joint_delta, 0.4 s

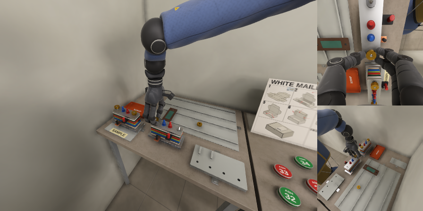R joints 130 15 -106 120 -65 31 41, 561 71 110, 0 0 -100, -91 42 0, 26, tips 0 -24 175, 15 25 178, -15 24 177. Torso joints 441. Base. Head 7 34. Camera 143 8 471, 82 10 -56, 12 -99 0

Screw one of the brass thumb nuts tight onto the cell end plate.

R522494474502535506088504t500497501i500501501m500501500 B500500500
